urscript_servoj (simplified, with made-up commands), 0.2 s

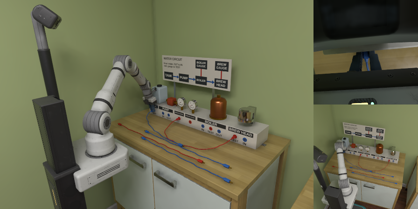R joints -27 48 82 -12 37 36, 678 290 48, 27 0 -96, 0 -100 0, 14. Torso joints 565. Base. Camera -395 -968 652, 63 71 -32, 73 -68 -5
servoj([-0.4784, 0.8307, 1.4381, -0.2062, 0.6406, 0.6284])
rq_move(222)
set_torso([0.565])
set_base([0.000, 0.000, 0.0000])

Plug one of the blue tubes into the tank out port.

servoj([-0.4787, 0.8312, 1.4382, -0.2085, 0.6399, 0.6338])
rq_move(183)
